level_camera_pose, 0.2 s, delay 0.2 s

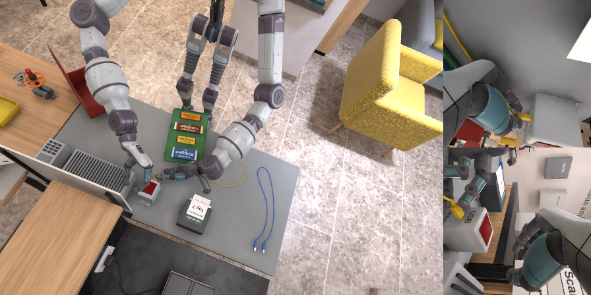R -162 1035 282, -27 55 -79, 89 -18 -43, 31, tips 21 32 153, 30 84 154, 6 83 154. L -69 1147 351, -97 6 -24, 6 -88 -47, 0, tips 15 -44 153, 24 -70 156, 8 -56 79. Base. Camera 1992, 17 90 41, 98 -18 0
R460759321473555421589482457031t500500500i500500500m500500500 L483787338403506476506412453000t500500500i500500500m500500500 B500500500

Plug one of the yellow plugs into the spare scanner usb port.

R459759321 L483787338403506476506412453016t505510500i498484496m500502509
